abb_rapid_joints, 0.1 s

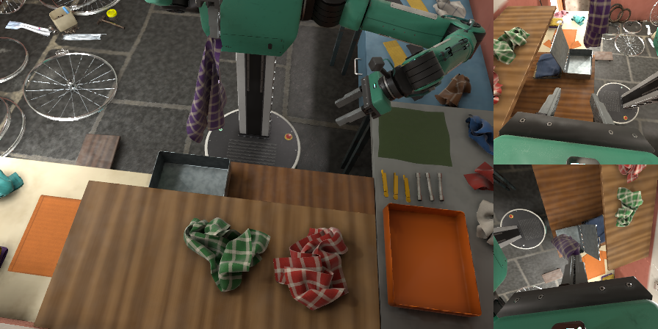R joints 137 23 -85 98 -58 102 -10, 442 -36 730, 26 1 -96, 96 -1 26, 1. L joints 81 77 -58 115 128 -76 -54, 487 290 543, 13 -71 -69, -98 0 -18, 59. Torso joints 752. Base. Camera 1058 124 1277, -46 -7 -88, -13 99 -1
T_ROB_R: MoveAbsJ [136.6,23.4,-84.9,98.3,-58.5,101.6,-9.5], vmax, fine, tool0;
T_ROB_R: g_MoveTo 1.4;
T_ROB_L: MoveAbsJ [80.9,76.9,-57.6,114.8,127.5,-75.6,-53.6], vmax, fine, tool0;
T_ROB_L: g_MoveTo 58.6;
Set_torso [752.5];
Set_base [0.0,0.0,0.0];

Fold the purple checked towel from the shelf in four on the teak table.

T_ROB_R: MoveAbsJ [136.6,23.3,-84.9,98.2,-58.4,101.7,-9.5], vmax, fine, tool0;
T_ROB_R: g_MoveTo 0.5;
Set_base [-9.5,54.7,-0.1];
